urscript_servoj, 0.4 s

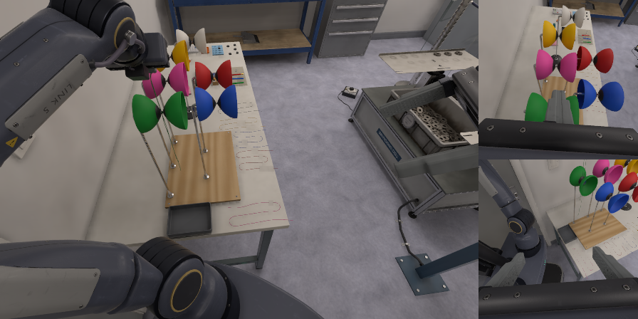R joints -25 5 -5 79 31 96 104, 333 -50 1339, -21 73 -65, 97 23 -4, 110. L joints -3 -24 -3 101 133 -61 34, 363 434 1297, 60 42 -68, 57 -82 0, 0. Torso joints 548. Camera 38 37 1556, 56 30 -78, 47 -88 0
servoj([-0.4368, 0.0874, -0.0802, 1.3874, 0.5425, 1.6835, 1.8102]) # right
rq_move(0) # right
servoj([-0.0502, -0.4127, -0.0579, 1.7646, 2.3252, -1.0703, 0.5956]) # left
rq_move(255) # left
set_torso([0.548])

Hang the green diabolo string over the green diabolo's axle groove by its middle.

servoj([-0.0493, -0.4202, -0.0828, 1.8136, 2.3234, -1.0278, 0.5986]) # left
